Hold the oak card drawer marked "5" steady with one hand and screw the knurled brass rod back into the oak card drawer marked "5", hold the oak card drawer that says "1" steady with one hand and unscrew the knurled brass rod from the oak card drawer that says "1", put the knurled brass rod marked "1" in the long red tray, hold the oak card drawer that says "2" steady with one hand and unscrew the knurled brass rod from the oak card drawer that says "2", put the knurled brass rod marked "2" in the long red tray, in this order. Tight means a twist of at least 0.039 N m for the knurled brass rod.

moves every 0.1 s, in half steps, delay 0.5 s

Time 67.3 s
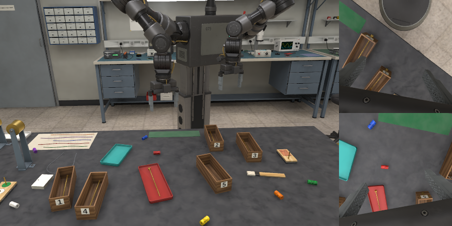C522 R491607527500600500591500542110e455488536 L577598576500600500591500542110e628494575

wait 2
R497498497
R490496493497496501500
R481492486496494501500
R473490481493492502500
R465488478493490502500
R460486475491488501500
R452482472491484503500
R445482470490482505500e464494535
R440482472490480505500e460496540
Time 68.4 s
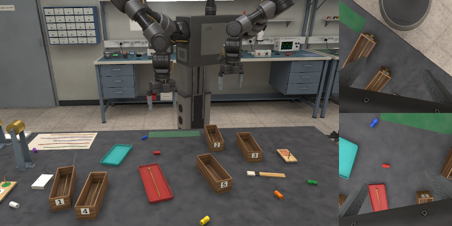C522 R489606525500600499590501544110e453487538 L577598576500600500591500542110e628494575

R437484474490478505500
R432488476490476505500
R429492479492474506500e444518549
R429496486494470506500e442526551
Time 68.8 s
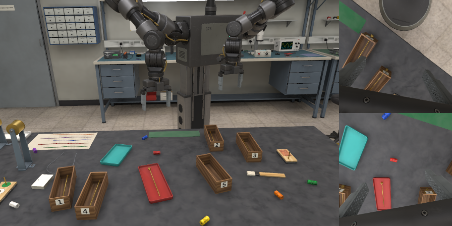C522 R481603520499600493586505551110e446487543 L577598576500600500591500542110e628494575

R432502489494468504500e444534549
R435510494496464505500e447540546
R442518496496462505500e451546543
R450526499498458506500e455556536
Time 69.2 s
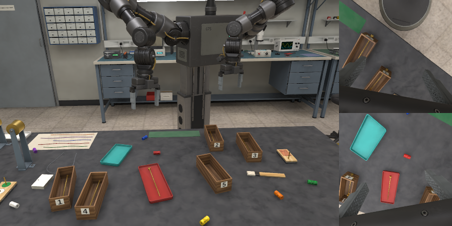C522 R469600515497599486577511562110e437487552 L577598576500600500591500542110e628494575

R460534500499454504500e458564533
R470540501501450504500e462570528
R483546501501446504500e469574519
R494548498501442504500e475574511
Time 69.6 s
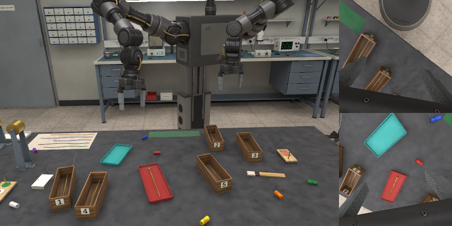C522 R456600512498598482562515577110e426493562 L577598576500600500591500542110e628494575

R508552494499438502500e485576500
R518550489499436502500e492570493
R525550487499432504500e499570483
R533544483499430504500e506564475
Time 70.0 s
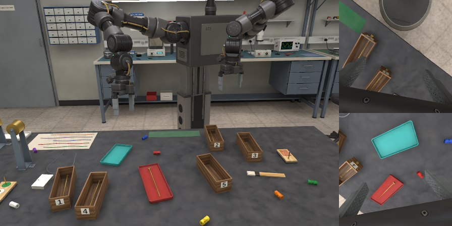C522 R447607512501598481535517592110e417505569 L577598576500600500591500542110e628494575

R540538479499428504500e515558467
R543534476496428505500
R547528471494426506500
R546520467494428506500e527536456 Le500498500
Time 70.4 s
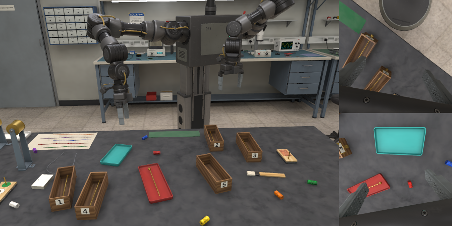C522 R448618511508598484489517598110e414523568 L577598576500600500591500542110e628494575

R544512466494430506500e530524453
R546504460493426508500e536516446
R545498458493428510500e539512445
R536492461492438512500e533504456
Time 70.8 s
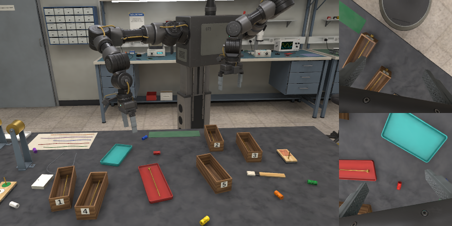C522 R455625508512598487449517584110e416531563 L577598576500600500591500542110e628494575

R531488462492442512500e532498460
R526484464492444512500e532490460
R522482465493450510500e527484467
R517480468493456510500e523486474
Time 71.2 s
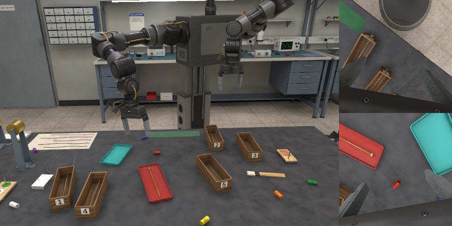C522 R465628500514599490412517544110e424538552 L577598576500600500591500542110e628493575

R514480471494462511500e522488476
R510480474494466511500e522490476
R509482478495472509500e519490479
R507486483498478508500e516490484
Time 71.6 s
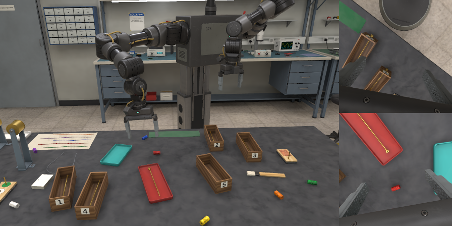C522 R470626493510599490401511510110e428537546 L577598576500600500591500542110e628494575

R504490489498484506500e509490490
R502492492499490504500
R501494496
R500498500500498500500
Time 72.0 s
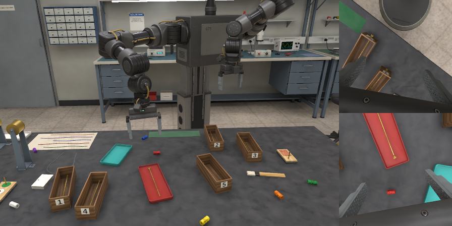C522 R473622487506599487402503480110e434534540 L577598576500600500591500542110e628493575

R500500500
hold
hold
R502510501500500500460 L501500503500500500460
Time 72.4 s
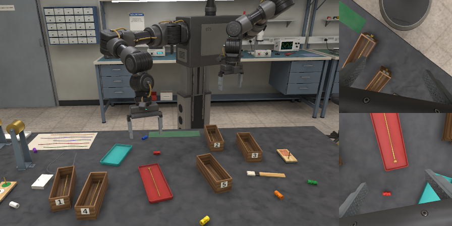C522 R474620484504599487404500471110e435533539 L577598576500600500591500542110e628494575

R502524501500500500460 L501500503500500500460
R501550503500500500460 L504500501500498500460
R502572501500502500460 L506502496499494502460
R500586500500502500460 L516508484496482505460
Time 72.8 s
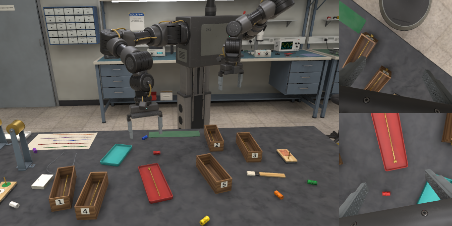C522 R473620484504599487405500470110e435533539 L577598576500600500591500542110e628494575

R503582499498500499460 L526516471491466510460
R502564501498500499467 L545524451488446517466
R501540503 L557530439486430525500
R501518503500500500500 L567532427486418531500
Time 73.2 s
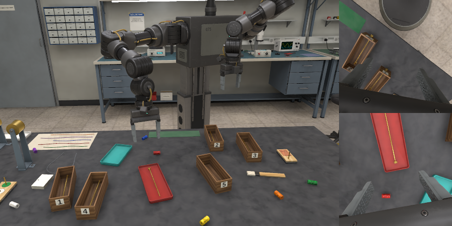C522 R474626484504599487405500470080e436534538 L578598576500600500591500543079e628494575

L572534424487414534500
R502500501 L571534422492414539500e628568541
L571536422495414542500e625578550
L571534422497416547500e619586561
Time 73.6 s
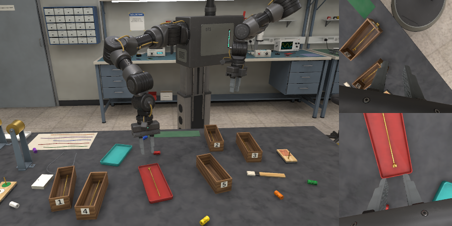C522 R474641484504599487404500470026e439541536 L583602569493600493576510565023e637497575

L571534422501418551500
L574534421504420554500
L571532422506424554500
L565528428506432552500
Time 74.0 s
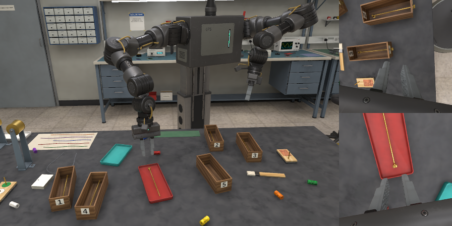C522 R474642484504599487405500470026e440542536 L597609554477595478524527593023e662510580

L553522439508444549500
L537516455505460535500
L524508470503474524500
L511502487501488511500
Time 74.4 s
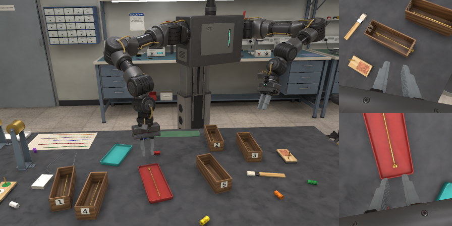C522 R474642484504599487405500470026e440542536 L613616537462584461456520587023e686532596

L502500494501496504500
hold
hold
hold
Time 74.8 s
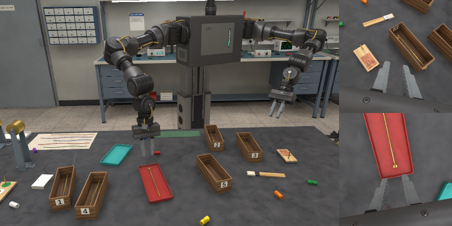C522 R474642484504599487405500470026e440542536 L621620528455576453430503571023e691541603

R501514496
R502530492
R504556487500502500500
R505570485 L500500500
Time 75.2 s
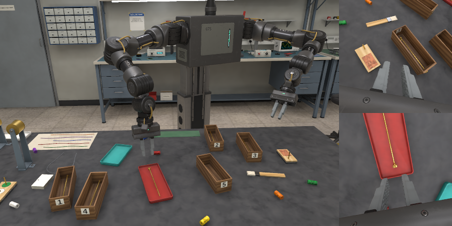C522 R474642484504599487405500470026e440542536 L622620527454574452427500569023e692543604

R504566489
R501546496498502499474
R500522500
hold
hold
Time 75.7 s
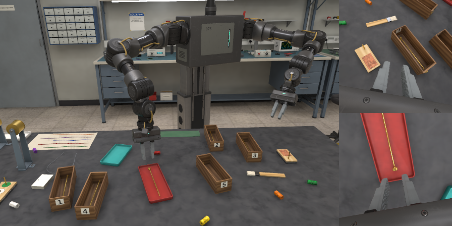C522 R475648483504599487404500471026e443545534 L622620527454574452427500569023e692543604

hold
hold
R500484500
R500466500
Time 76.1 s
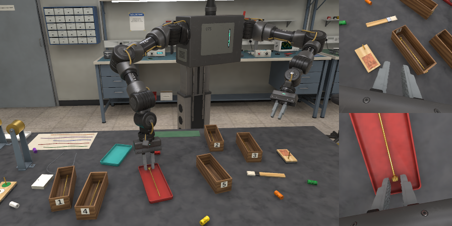C522 R475658482504599487404500472013e447550532 L622620527454574452428500569023e692543604

R500440500
R507422504502498501500
R535410515502494501500 L499500502
R570416531500490500500e497458495
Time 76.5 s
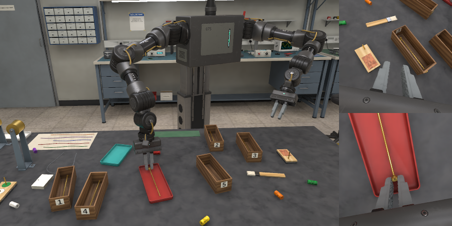C522 R475658482504599486404500472011e446550532 L622620527454574452428500569023e692543604

R603440546500486500500
R625462557500484500500
R634480562502482501500 L502500501
R634482560500482500500
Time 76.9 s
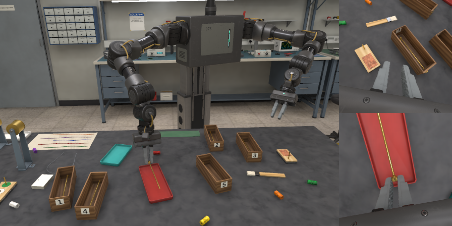C522 R475648482504599486404500472011e443545534 L621620527454574452428500569023e692543604

R634482562501482498500
R634482562501482498500e588498455
R634480562500482500500
R634480562500482500500
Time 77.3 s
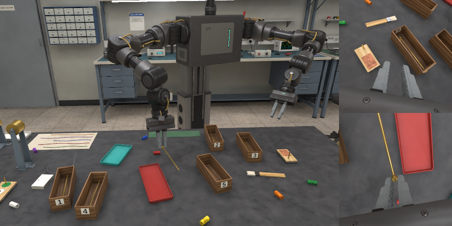C522 R493635490505599486407500464011e445539531 L621620527454574452428500569023e692543604

R632480561500484500500
R634482562501484498500e634478467
R632482559501482498500e640470476
R634480562498482499500e646464484
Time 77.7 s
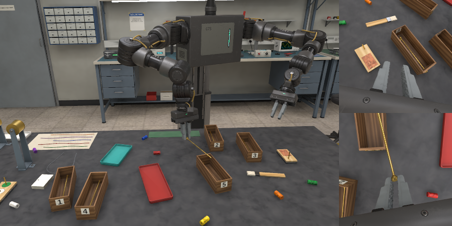C522 R519632501507599487412500453011e459540523 L621620527454574452428500569023e692543604

R634480562498482499500e646470496 Le500494500
R630480560498482499500e639476507
R621480555501484498500e625486517
R602486549501486498500e605492521
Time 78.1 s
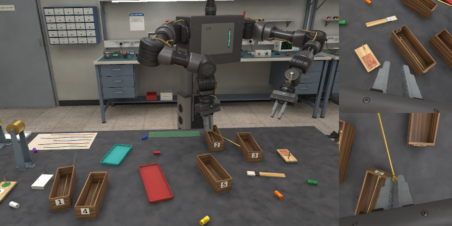C522 R545628513509599488418500443011e482539515 L622620527454574452428500569023e692543604

R577486535499490497500e574492517
R550494522498494499500
R524496510
R508498502500498500500
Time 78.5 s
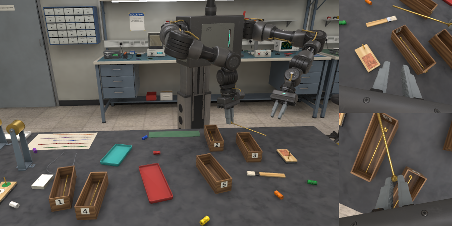C522 R571624525511599488426500433011e511533514 L622620527454574452428500569023e692543604

hold
hold
hold
B502500497
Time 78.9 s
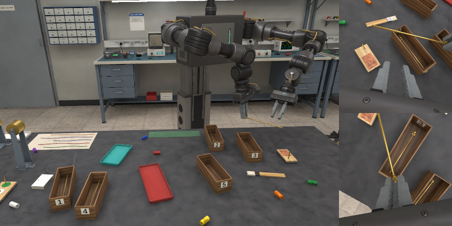C522 R587622532512599488431500428011e528532517 L622620527454574452428500569023e692543604

B506500487
B512500472
R497502495 L497502495 B518499457
R496502494 L494502492 B524499445
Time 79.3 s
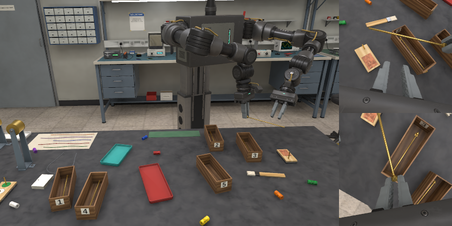C522 R588622532512599489431500427011e529532518 L621620527454574452428500569023e692543604

R495502496 B529498436
B531498431
R498500499 B532498427
B532498429
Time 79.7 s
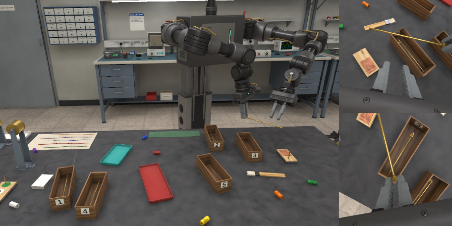C522 R585621530511599488428500430011e525532516 L618620523452574453430500572023e691543596

B531498430
B528498436
B524499446
B518499460
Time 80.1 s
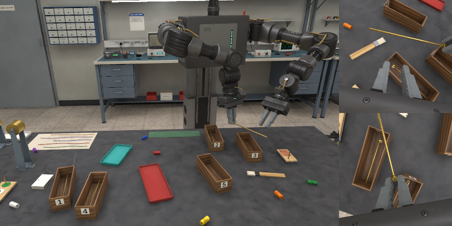C522 R565622514509599486417500445011e504532513 L596620501444574463445500583023e682543560

B512499474
L506496506 B506500487
R505498504 L507498504499500502500
hold
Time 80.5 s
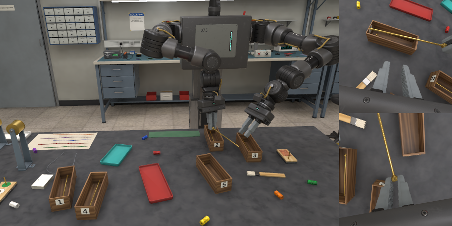C522 R538622500506599485406500465011e476532514 L566620481438575477465500594023e661543516

hold
hold
R498500499
hold
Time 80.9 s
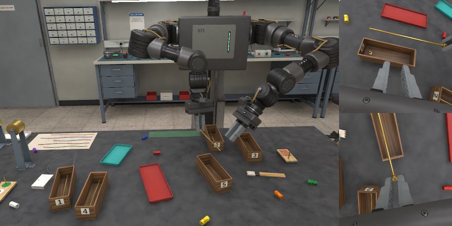C522 R530622498505599484404500471011e471532515 L556620477436575481471500596023e655543508

hold
hold
R500510500 L499506491
R500522500 L497514478
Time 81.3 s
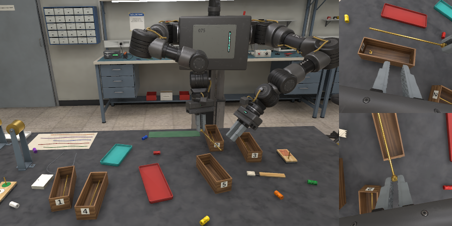C522 R531622498505599484404500471011e471532514 L557620477436574481471500596023e656543509

R499546502 L495528456
R500564500 L494540435
R500576500 L493554416
R500572500 L491560405
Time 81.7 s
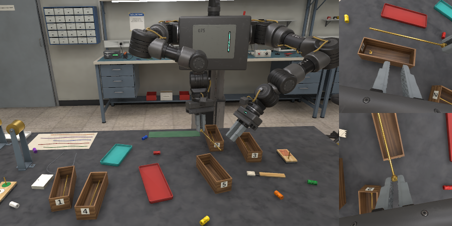C522 R531622498505599484404500471011e471532514 L557620477436574481471500596023e656543509

R499556502 L492558407
R499536502 L492550420
R499518502 L495534444
L497522463
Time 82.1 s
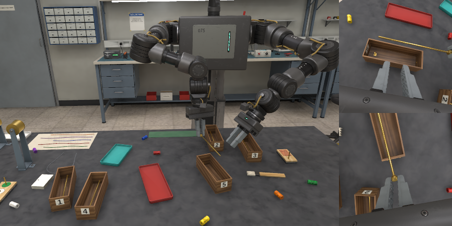C522 R531632498505599484404500471011e472540515 L556626467436574481471499596023e649548507

L499510483
hold
hold
hold
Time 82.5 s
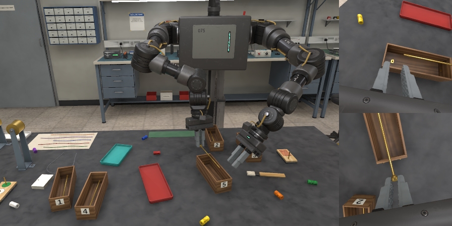C522 R531641498505599484404500471011e473546516 L554636452435574481471499596023e638554506

R495500515 L490508497
R490500532 L482520492
R479502565 L466538489
R471502590 L456548486
